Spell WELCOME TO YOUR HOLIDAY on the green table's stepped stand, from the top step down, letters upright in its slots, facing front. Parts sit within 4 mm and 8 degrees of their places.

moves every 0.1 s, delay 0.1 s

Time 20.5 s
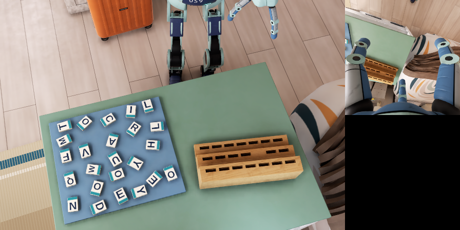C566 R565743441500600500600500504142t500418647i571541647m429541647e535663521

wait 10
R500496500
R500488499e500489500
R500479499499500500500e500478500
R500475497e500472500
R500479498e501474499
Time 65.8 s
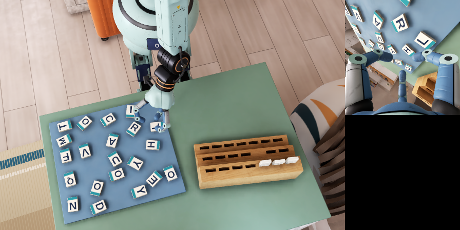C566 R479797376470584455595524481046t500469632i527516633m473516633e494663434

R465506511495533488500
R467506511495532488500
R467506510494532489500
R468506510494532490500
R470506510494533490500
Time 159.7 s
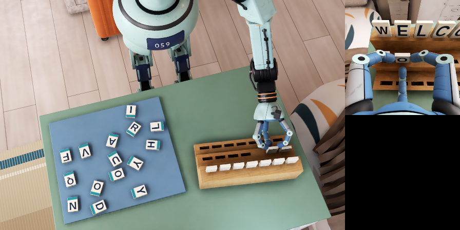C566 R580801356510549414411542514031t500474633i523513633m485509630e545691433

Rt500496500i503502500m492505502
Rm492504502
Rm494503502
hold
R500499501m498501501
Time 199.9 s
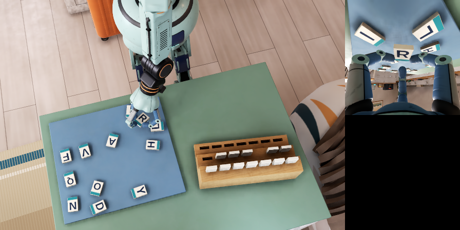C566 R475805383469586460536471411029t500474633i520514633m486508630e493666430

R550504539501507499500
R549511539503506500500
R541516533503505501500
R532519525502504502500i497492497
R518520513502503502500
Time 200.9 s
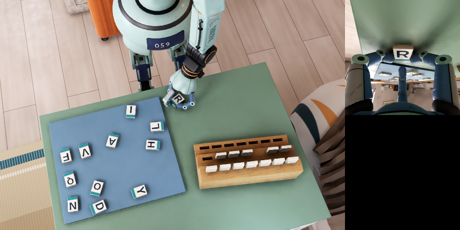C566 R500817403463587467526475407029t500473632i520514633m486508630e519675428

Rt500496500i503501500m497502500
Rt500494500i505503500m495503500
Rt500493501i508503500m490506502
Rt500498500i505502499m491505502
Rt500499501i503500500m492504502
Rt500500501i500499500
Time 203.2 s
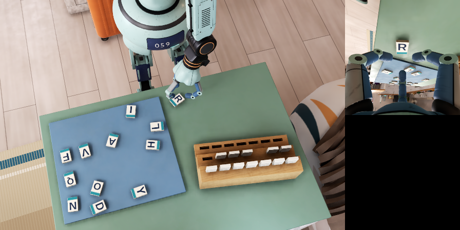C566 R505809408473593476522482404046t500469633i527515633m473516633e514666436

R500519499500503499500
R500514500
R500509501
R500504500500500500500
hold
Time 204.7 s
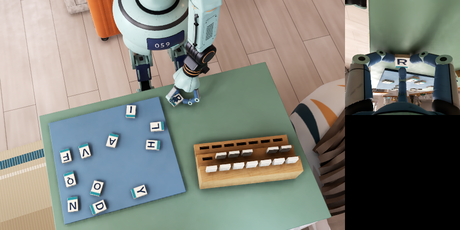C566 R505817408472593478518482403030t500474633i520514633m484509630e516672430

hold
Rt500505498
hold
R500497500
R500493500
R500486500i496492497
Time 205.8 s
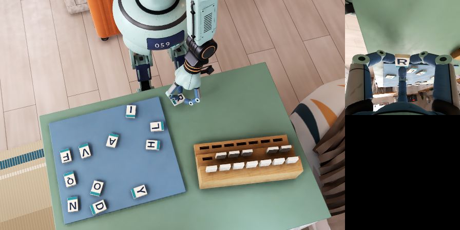C566 R507808402476592470491467406029t500474633i521514633m486508629e512665436

R510488473484527484500
R511487471484527483500
R511488469484527482500
R511488468485527481500
R512488468486526479500
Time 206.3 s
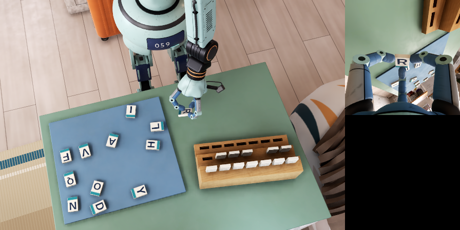C566 R513802385486588454435457438029t500474633i521514633m486508629e510664438

R512488468487525478500
R512488467488525477500i496492497
R512488467489525476500
R511489468491524475500
R511490469492523474500
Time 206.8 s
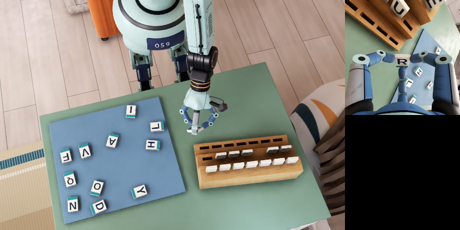C566 R520795367498580441402486484029t500474633i521513634m486508629e508665435

R511490471493523473500
R510491472494522473500
R509493474496521473500
R508494477497519473500
R506495481498517476500
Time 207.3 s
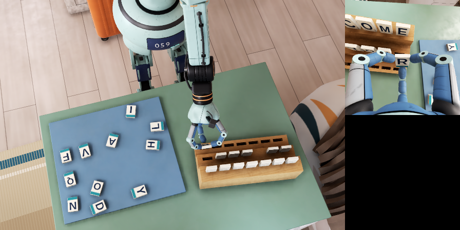C566 R526791352511573432409535523029t500474633i521513634m486508629e507667431

R505498485500513481500
R504507489500507489500
R502514491
R500511495
R499504498
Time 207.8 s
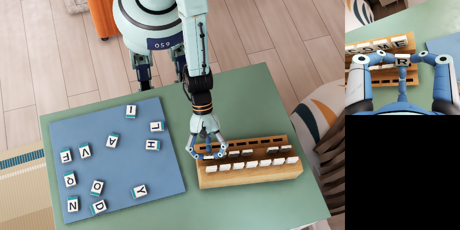C566 R528794346515571431421550534029t500474633i521513634m486508629e507672426

hold
hold
R500507501501499500500
R500512501501498500500
R499511499500498500500
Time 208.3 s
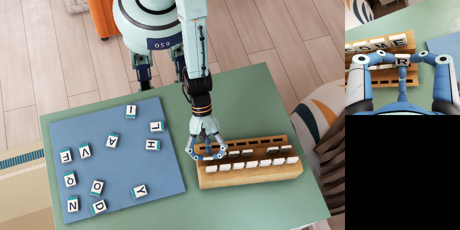C566 R528797346516571431420550533029t500474633i521513634m486508629e507674425

R498506498496499499500
R498505501488499499500
R498504505480499500500
R499505508476499502500
R500506508476500504500
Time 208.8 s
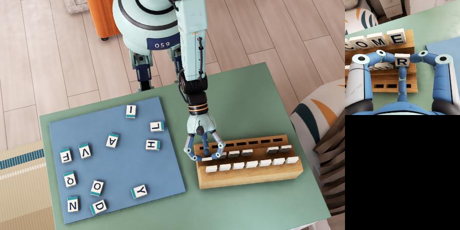C566 R527799347518551416420557518029t500474633i522513634m486508629e510682418

R500504506484500503500
hold
R500499500498500500500
R500500500
hold
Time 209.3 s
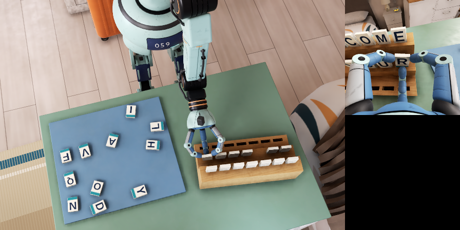C566 R527799348517539409418557509029t500474633i522513634m486508629e513688415

hold
R500501503500499504500
R501502506501498508500
R502503504504499509500
R503503501507500508500t500504498i496495497
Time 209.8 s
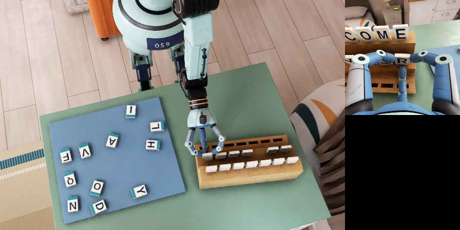C566 R527800350514543411413549509029t500474633i522513634m486508629e514687416

R502502500507500506500t500502499i499498499
R501501500505500504500t500499500i501501500m499501500
Rt500497500i503502500m497502500
R500500500t500494500i504503500m495503500
Rt500496500m491505502
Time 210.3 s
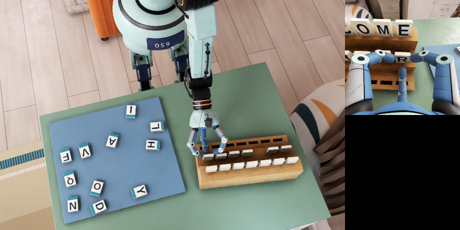C566 R528801350511550414410542512035t500471633i524514634m483510629e514684418

Ri502501499m492505502
Rm493504503
hold
R500499501t500501499
R500496504
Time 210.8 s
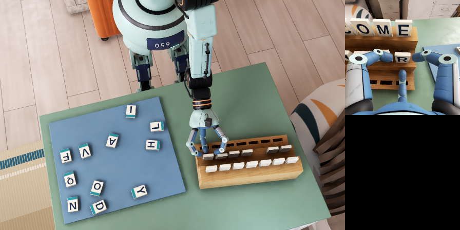C566 R528801350511550414410542512044t500469633i526515633m475515632e514684418

R499491507t500501500
R499482510
R497477512502501499500t500499500i501500500m498501500
R492484509508507494500
R486494505514513489500
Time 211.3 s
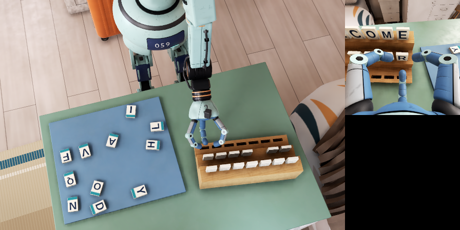C566 R526793355510554416412545519045t500469632i527515633m473515633e512674426

R480501503519518485500
R476502503521521483500
R474502504521522483500
R473503504520522484500
R472505504520523484500
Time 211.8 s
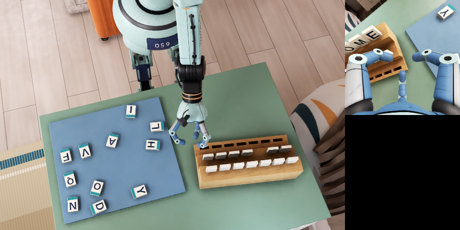C566 R513795357502580440444551566046t500469632i527515633m473516633e502666432

R472506504519523483500
R472506504519524482500
R472506505518523482500
R473507505518522482500
R474508504518522481500
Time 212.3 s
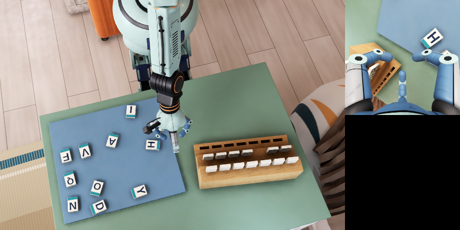C566 R498798360511594469496532595046t500469632i527515633m473516633e491667429

R474508504518523481500
R475508504518522481500
R477507503517521480500
R479507503517520480500
R483507503516517482500
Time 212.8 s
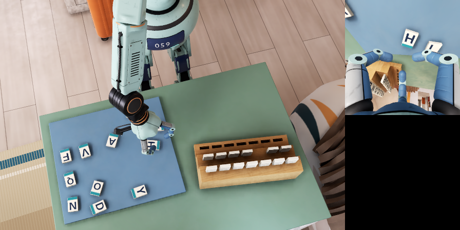C566 R486802363538592491541492591046t500469632i527515633m473516633e475676421

R487506502513513485500
R493503501507507491500
hold
R500500500
hold
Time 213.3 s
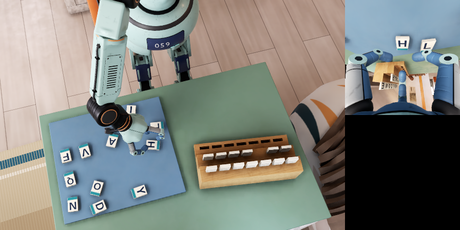C566 R483803363550587497549475583046t500469632i527515633m473516633e469681417

R500502500
R500511500
R500520500500501500500
R500523500
R500519500
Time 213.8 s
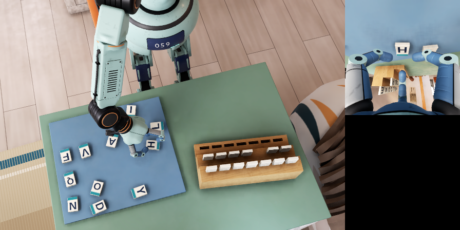C566 R483811363550586496550475583046t500469632i527515633m473516633e468686414

R500514500
R500509500
R500504500
hold
hold
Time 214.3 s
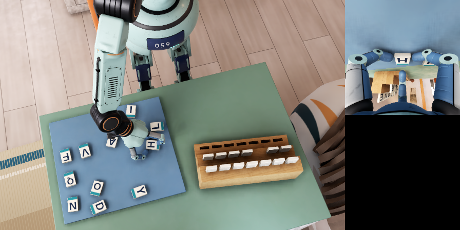C566 R483815363550587496550475583046t500469632i527515633m473516633e467689413

Rt500510500i490495500m510494500
hold
R500501500t500506500i495497500
Rt500498500i500499499
Rt500501498i496495496m501500498
Rt500503497i493494495m503499497
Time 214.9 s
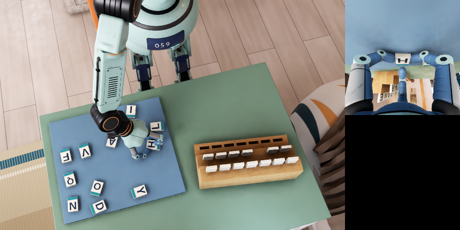C566 R483815363550587496550475583032t500474633i522514633m482510632e467689413

hold
Rt500505498i494494497m503498499
hold
Ri496493498m501499500
hold
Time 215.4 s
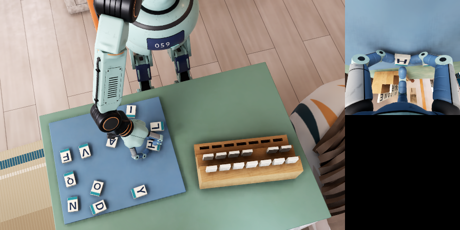C566 R483815363550587496550475583029t500474633i519514633m486508630e467689413

R500498500
R500495500
R500489500
R500483500i497492497
R511482501495497501500
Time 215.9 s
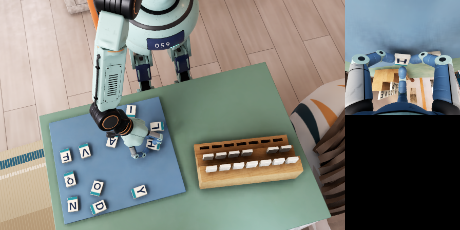C566 R483811363550587496550475583029t500474633i519514633m486508630e468686414

R530484501485491502500
R548486502478486505500
R559487503477482509500
R564487503477478512500
R565489503479477514500
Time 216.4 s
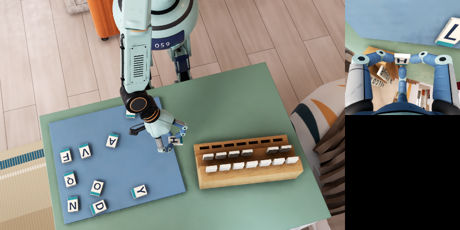C566 R509803364543587477524514596029t500474633i520514633m486508630e485673423

R566491503482476515500
R566492503484476515500
R566493502485476515500
R567494502486476516500
R568494502486476516500
